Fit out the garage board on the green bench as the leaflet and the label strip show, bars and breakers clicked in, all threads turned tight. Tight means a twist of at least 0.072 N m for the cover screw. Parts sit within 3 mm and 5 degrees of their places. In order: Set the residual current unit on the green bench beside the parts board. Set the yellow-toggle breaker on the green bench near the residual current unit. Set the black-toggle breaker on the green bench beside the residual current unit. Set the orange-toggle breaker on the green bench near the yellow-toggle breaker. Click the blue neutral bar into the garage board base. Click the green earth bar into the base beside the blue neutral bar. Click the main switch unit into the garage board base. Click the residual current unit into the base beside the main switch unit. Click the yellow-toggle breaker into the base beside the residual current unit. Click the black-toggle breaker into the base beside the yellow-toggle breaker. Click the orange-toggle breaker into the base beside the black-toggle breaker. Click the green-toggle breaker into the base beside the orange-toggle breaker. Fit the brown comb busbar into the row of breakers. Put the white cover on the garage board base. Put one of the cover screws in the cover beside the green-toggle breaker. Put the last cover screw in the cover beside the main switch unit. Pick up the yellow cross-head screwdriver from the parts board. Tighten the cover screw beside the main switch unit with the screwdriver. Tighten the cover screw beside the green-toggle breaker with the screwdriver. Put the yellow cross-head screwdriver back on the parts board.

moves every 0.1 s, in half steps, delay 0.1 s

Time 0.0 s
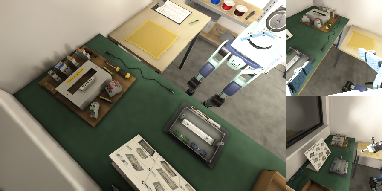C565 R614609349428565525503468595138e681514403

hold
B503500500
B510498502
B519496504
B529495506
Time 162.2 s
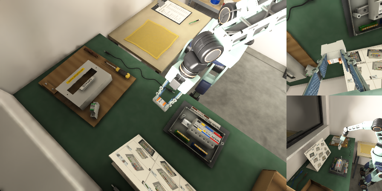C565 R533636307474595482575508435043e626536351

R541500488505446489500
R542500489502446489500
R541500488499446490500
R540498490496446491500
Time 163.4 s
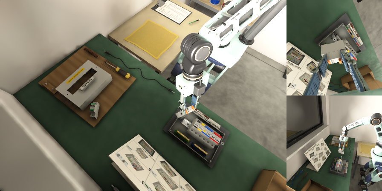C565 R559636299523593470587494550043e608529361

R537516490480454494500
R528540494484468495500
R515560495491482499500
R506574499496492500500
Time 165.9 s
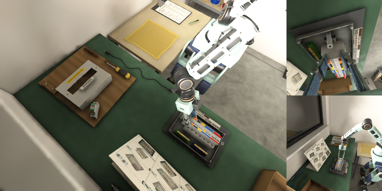C565 R572666293538587468562501578043e598543347

R506536494
hold
R505526496503500502500
R504516498502500501500e507504493
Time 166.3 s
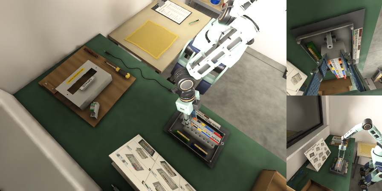C565 R572666293538587469562501578043e598543347

R503506499500500500500
R500498500
R500496500498500499500
hold
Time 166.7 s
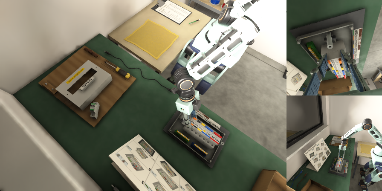C565 R572666293538587469562501578043e598543347

hold
R500498500498500499510
R500500500498500499509
hold
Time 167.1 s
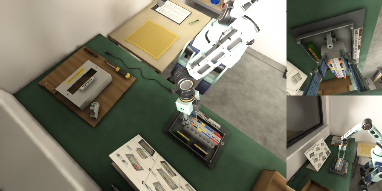C565 R572665293538587468562501578052e598543347

hold
hold
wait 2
R500476500
R500448500500502500500
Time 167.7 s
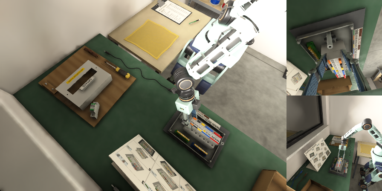C565 R572664293538587468562501578052e598542348

R497424501502506501500
R492418502506512502500
R477438502511528505500e536468530
R462466504514544509500e538478519
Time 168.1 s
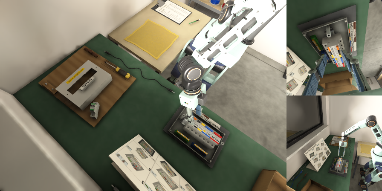C565 R569648293533589468571500570052e604533356

R457484504511554509500e536484514
R455488504509556508500
R455488504508556510500
R455490504506556509500
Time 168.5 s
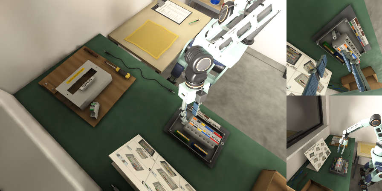C565 R561645294515592465591500541052e610531358

R457490504502556508500
R456490506497556508500
R454490506495556508500e532498501
R449490506493558507506e532502494
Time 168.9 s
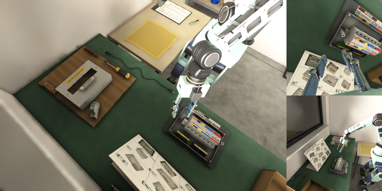C565 R550642296492592463600506494052e617529360

R443490504491556506500e523506491
R432488507489556502500e511510483
R417490511487556499500e497518475
R405490511486556496500
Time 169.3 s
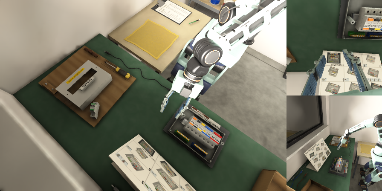C565 R535640297474589463588506453058e620531356

R393492513485554493500
R387494514485552490500
R392498514486546491500
R405500511489538495500e458540466
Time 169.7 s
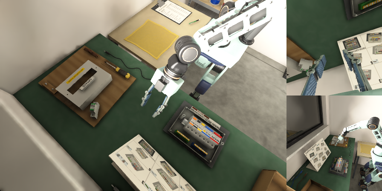C565 R512639300466587465564494424058e610539348

R426502508490530496500e466534471
R447504505492522497500
R466502505496512500500
R479500503497508501500
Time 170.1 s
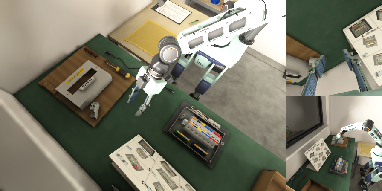C565 R499639301463587466550488414058e604545344

R469502504497512501500
R449506506497518498500
R421512509499528497500
R402516514501536498500e448576462
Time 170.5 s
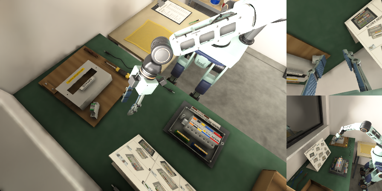C565 R488641303460587471537486408058e597551340

R386522516509544501500
R381526517515546502500
R393528515516542505500
R413530514514534509500
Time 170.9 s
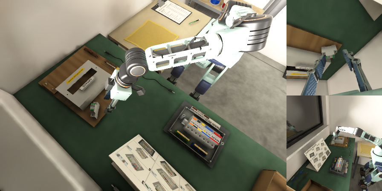C565 R464646306453588493506496400058e581574334

R446534506509520508500
R476538501504510505500
R493524500
R497508501
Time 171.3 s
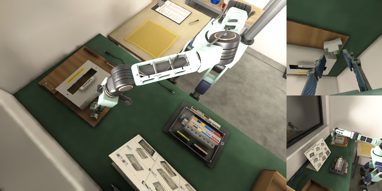C565 R457653307451587503496501400058e574585335

hold
hold
R490518501
R482538503499502502500
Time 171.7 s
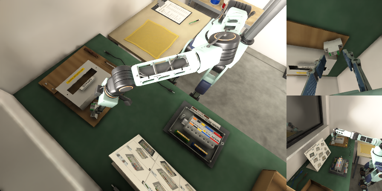C565 R456654307450587502496500400058e573586335

R473552505
R474550500
R476542501
R481528500
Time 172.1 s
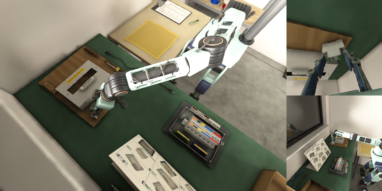C565 R451664308450586502495500400058e569592337

R490514501
hold
hold
hold
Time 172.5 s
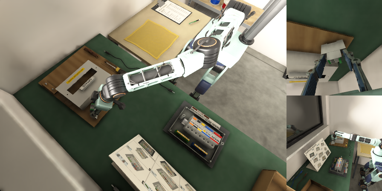C565 R449667308450586502495500400058e566595339

hold
R500500500500500500460
R500500500500500500460
R500500500500500500460
R500500500500500500460
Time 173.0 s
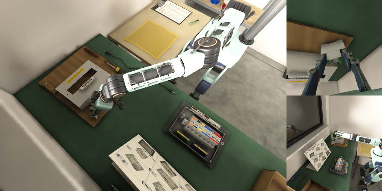C565 R449667308450586502495500400048e566595339

R500500500500500500490
R500500500500500500490
R500500500500500500490e501506498
Re501506498
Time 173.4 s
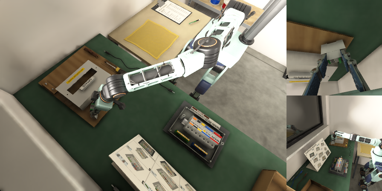C565 R449667308450586502495500400043e566596339

hold
hold
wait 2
R500476500
R500450500
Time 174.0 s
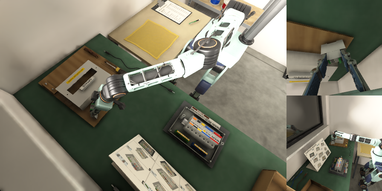C565 R449667308450586502495500400043e566596338

R500424500
R500412500
R503406499
R510406499498498499500e506456506
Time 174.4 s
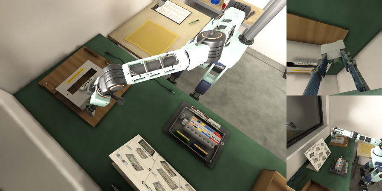C565 R450647308450586502495500400043e566586340

R533416497490492496500e539438491
R562432492484486495500
R592450489479480496500
R612466488477474495500
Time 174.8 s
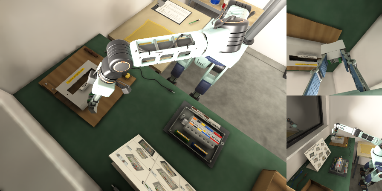C565 R462632306452587487506488401043e580568338

R621478489482468495500
R624484491492464497500e586408528
R624490491504458500500e582428528
R622494490513452506500e578438530
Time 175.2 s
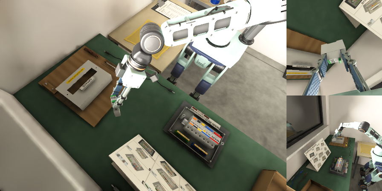C565 R485628304458585469528480406043e596550342

R614496492516450508500e569446534
R606498493521448508500
R595500496520448510500
R584502494520448510500
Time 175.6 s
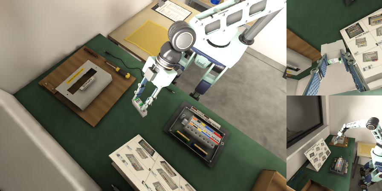C565 R509627302464587465562494422043e612538349

R579502495520448510500
R574502495518448509500e527476531
R571504493516448508500e519478531
R568506493515446507500e510478530
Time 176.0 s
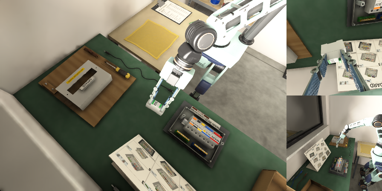C565 R528628300472589464589510456043e620529359

R564506496512446503500e501482529
R561506496513448499500
R557508496510446495500
R553510495507446493500
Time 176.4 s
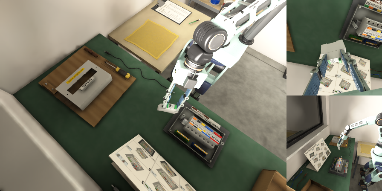C565 R540629300484592464599513490043e620527364

R550510496504446490500
R550510496503446488500
R548510495500446488500e471508486
R545512496496446488500e472510485
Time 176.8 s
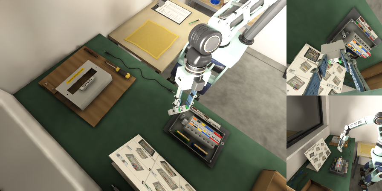C565 R552632299508593465593505536043e613526364

R547512497492446486500
R546512498490448486500
R543516496489452488500
R540524497488458490500
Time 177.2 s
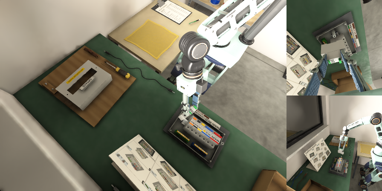C565 R562635298530589467573501568043e606529362

R527534498491472492500
R512540500496486495500
R503526499
R500510500
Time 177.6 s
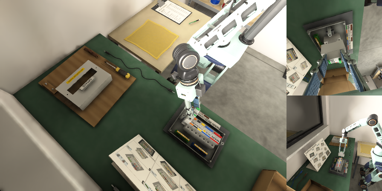C565 R566643297539586468563501578043e601533358

hold
hold
R501518498e503510488
R502540497
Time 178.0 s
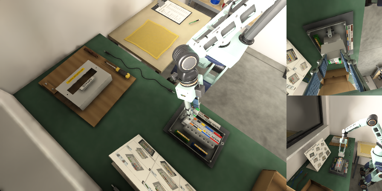C565 R566644298538587468563501578043e602534357

R503554495
R499556497
R500550500
R500540500
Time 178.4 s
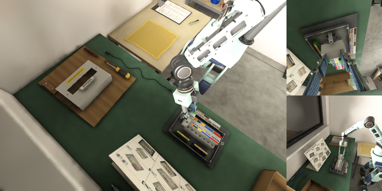C565 R567656297539586468563501578043e599539352

R499522502
R500506500
hold
hold
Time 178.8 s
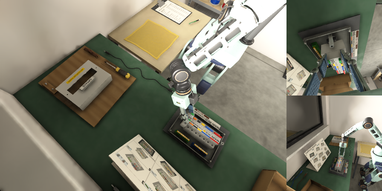C565 R567659297539587468563501578043e598540351

R503508499
R506516499
R503522499
R500524500e500514486
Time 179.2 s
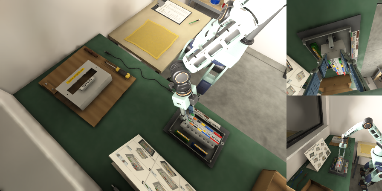C565 R567662297538587468563501578043e597541349

R500520500
R501516498
R500508500
hold
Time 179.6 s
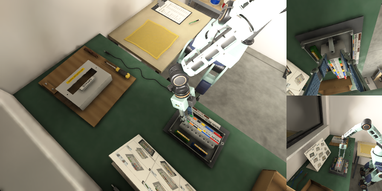C565 R567665297539587468563501578043e597544347

hold
R503510499502500504500
R504520498
R505530496504500505500
R506536494
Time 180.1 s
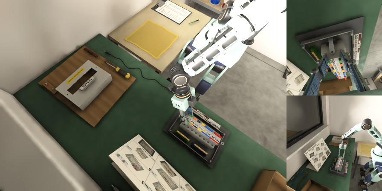C565 R567665297538587468563501578043e597544347

R506538494
hold
R505526496
R504516498503500502500
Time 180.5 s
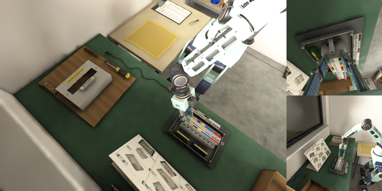C565 R567666297538587468563501578043e597544347

R501506498502500501500
R500498500500500500500
R500496500
hold
